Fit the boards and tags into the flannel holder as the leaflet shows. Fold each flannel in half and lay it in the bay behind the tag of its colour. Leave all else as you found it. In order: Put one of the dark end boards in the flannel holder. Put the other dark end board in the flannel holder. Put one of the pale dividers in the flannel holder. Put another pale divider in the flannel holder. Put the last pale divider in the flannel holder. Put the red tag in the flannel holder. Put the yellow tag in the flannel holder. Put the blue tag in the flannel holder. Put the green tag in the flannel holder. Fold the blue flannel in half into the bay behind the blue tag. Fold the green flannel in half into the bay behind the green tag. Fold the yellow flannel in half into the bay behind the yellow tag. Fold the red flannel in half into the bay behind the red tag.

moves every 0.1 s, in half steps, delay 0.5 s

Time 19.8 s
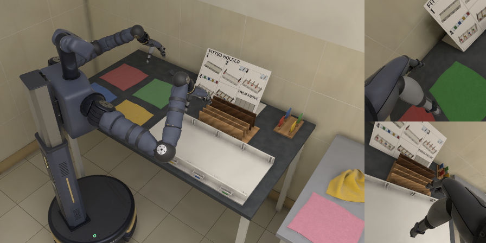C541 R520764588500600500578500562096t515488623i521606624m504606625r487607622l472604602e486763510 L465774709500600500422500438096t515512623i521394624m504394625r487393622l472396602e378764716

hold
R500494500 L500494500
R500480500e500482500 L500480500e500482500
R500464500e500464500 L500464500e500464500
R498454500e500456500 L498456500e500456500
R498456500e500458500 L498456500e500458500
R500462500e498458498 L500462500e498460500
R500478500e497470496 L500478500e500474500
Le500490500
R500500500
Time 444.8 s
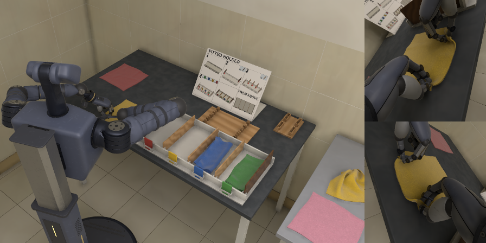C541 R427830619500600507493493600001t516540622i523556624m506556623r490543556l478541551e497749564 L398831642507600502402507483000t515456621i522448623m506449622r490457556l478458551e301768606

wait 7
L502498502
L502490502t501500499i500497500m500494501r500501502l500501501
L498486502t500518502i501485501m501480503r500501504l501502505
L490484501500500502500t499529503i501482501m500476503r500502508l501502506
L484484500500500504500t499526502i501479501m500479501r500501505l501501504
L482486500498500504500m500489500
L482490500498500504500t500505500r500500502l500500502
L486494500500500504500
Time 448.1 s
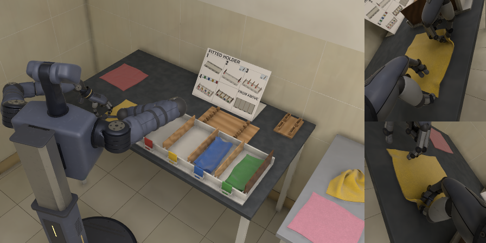C541 R427831619499600507493493600001t516540622i523555624m506556623r490543556l478541551e497749564 L393825641503600501401503486048t515485624i524422625m507422625r490460566l479461560e297764606

L502506500500510500500
L502506500500510500500
L504504499498512500500
L504504499498512500500
L502506498500510502500
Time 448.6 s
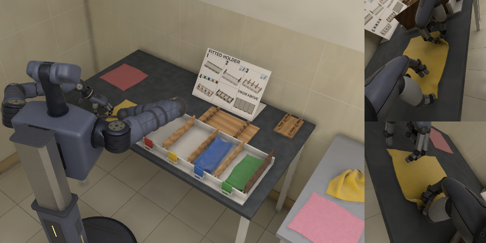C541 R427831619499600507493493600001t516540622i523555624m506556623r490543556l478541551e497749564 L394826640503600500400503496048t515485624i524422625m507422625r490460566l479461560e299765606

L500506498500510502500
L502506498500510500500
L502508500500508500500
L502510500500506500500
L502512502500504500500
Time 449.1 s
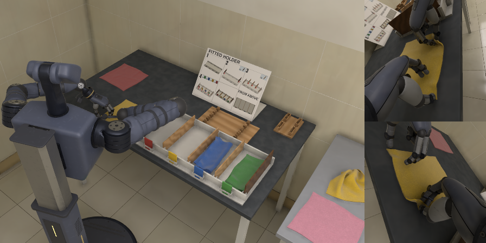C541 R427831619499600507493493600001t516540622i523555624m506556623r490543556l478541551e497749564 L395827639503600500400503507048t515485624i524422625m507422625r490460566l479461560e301766607

L500514502
L500514502
L500514502
hold
hold
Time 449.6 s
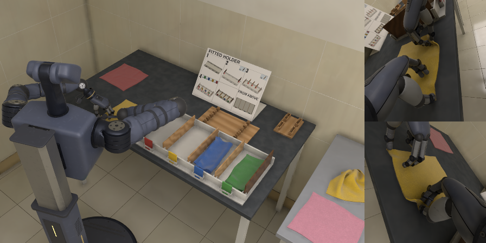C541 R427831619499600507493493600001t516540622i523555624m506556623r490543556l478541551e497749564 L395829638503600500401503514048t515485624i524422625m507422625r490460566l479461560e302767607

L500512502t500496500i500502500m500502500
L502512502t501489499i499505500m500505499r500499498l500499498
L504512500498500498500t501482497i499509499m499508498r500500497l501500497
L504512500t501479496i499509498m499508498r500500497l501500497
L506512501t501479497i499508499m500506499r500500497l501500497
L508512499t501482496i500506499m500505499r500500497
